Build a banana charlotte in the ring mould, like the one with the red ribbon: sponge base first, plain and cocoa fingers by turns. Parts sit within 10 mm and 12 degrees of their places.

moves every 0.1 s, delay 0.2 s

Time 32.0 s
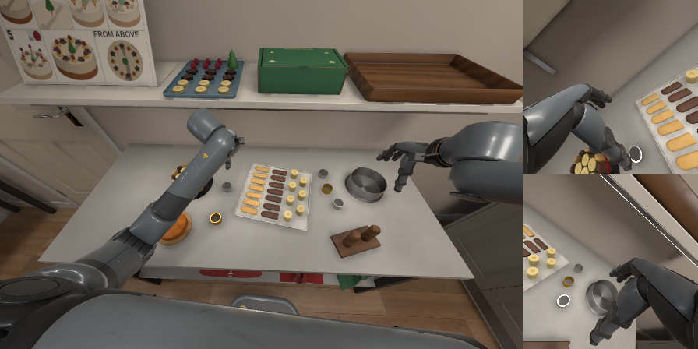C550 R594600331499600499511501599096t517487622i529606624m506607625r482607621e608504232 L471614368500600500489500401096t517513622i529394623m506393625r482393621e420609280 E506551

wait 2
R500500501
R501500502501499501500e507508498
R501501504502498501500e513515495
R501502505503498501500e515519495
R502503507503497502500e517524495
R502503508503497502500e519529494
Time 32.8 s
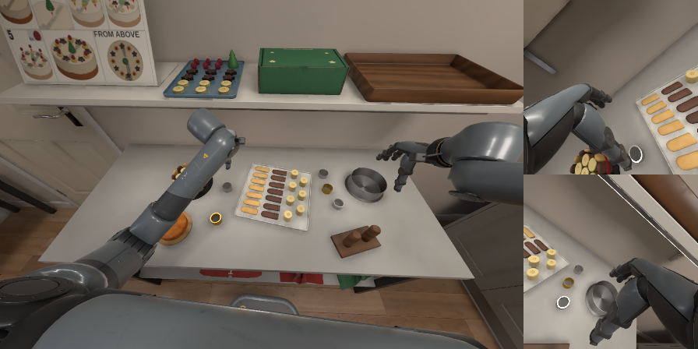C550 R594601333498600501509499600096t517487622i529606624m506607625r482607621e612509231 L471615368500600500489500401096t517513622i529394623m506393625r482393621e420609280 E506551

R501505509503497502500e520535494
R501506509504497502500e520541494
R501509509504496503500e518545494
R499510510504496503500e516549495
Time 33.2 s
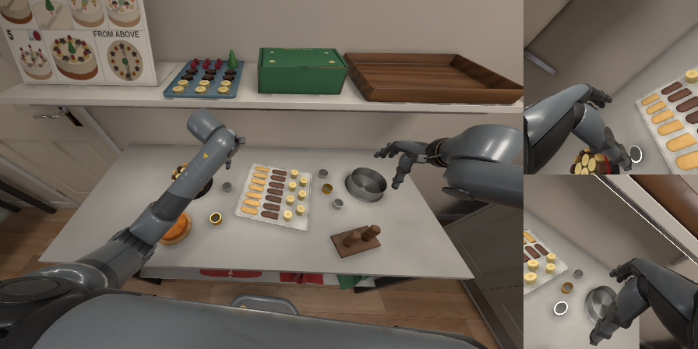C550 R595602337495600506505494600096t517487622i529606623m506607625r482607621e621524228 L471614368500600500489500401096t517513622i529394623m506393625r482393621e420609280 E506551

R499513509503496503500e512553498
R496514510503496504500e508555499
R494515509503496504500e503554500
R492516508503496504500e499553500
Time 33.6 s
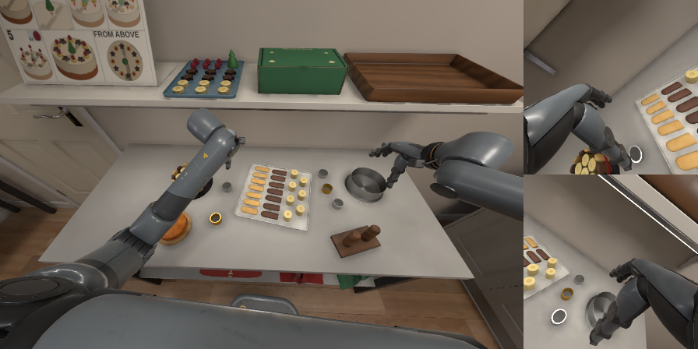C550 R594607341490599511499489599096t517487622i529606623m506607625r482607621e626547227 L471614368500600500489500401096t517513622i529394623m506393625r482393621e420610280 E506551

R490517508502496504500e495552502
R488517507502496503500e491549504
R486517506501496503500e489545504
R485515506501496504500e487541505
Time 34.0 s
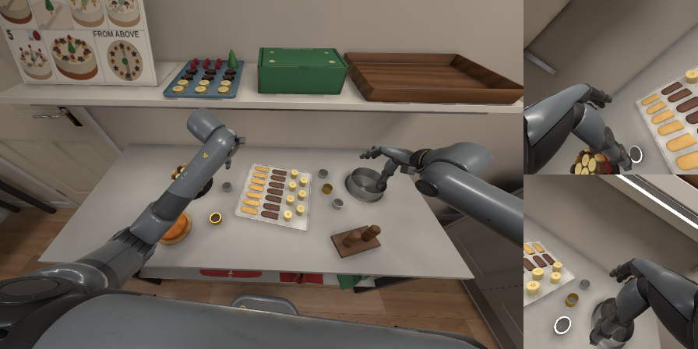C550 R589615345482597514492485599096t517487622i529606623m506607625r482607621e624570228 L471615368500600500489500401096t517513622i529394623m506393625r482393621e420610280 E506551

R485513505501496504500e486535505
R486512504501496503500e487529504
R488510503501497502500e488523504
R490507502500498502500e490517503
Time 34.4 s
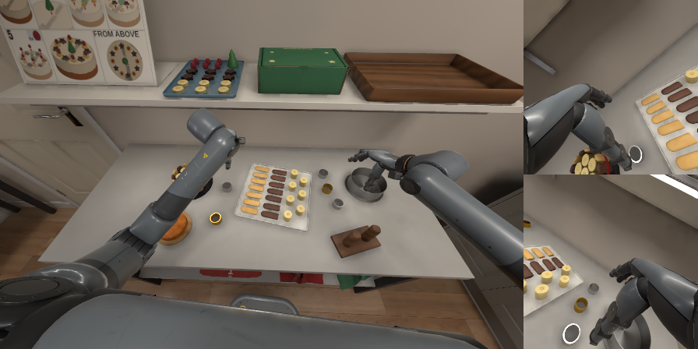C550 R584620347477596514488483598096t517487622i529606623m506607625r482607621e619585230 L471615368500600500489500401096t517513622i529394623m506393625r482393621e420610280 E506551

R494504501500498501500e494510502
R497502500
hold
hold
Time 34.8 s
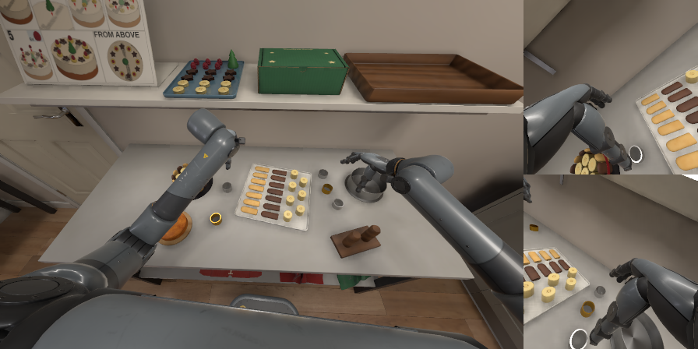C550 R580623348474596513485482597096t517487622i529606623m506607625r482607621e616590231 L471615368500600500489500401096t517513622i529394623m506393625r482393621e420610280 E506551

hold
R500500500 L499500499
L493504498501498500500
L482510496502494501500
L471516492503490503500e483505478
